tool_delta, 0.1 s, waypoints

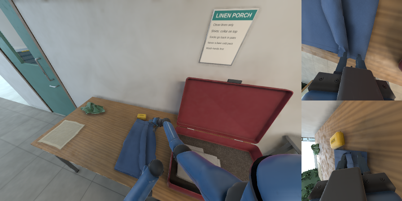R 4 796 661, -56 64 52, 72 69 -7, 34. L -26 801 210, -24 97 8, 92 26 -29, 30. Base. Head -12 38. Camera 836, 0 62 79, 100 0 0

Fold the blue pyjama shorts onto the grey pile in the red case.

R503515484498500500500 L501513494491500500500 B501501500 E500500
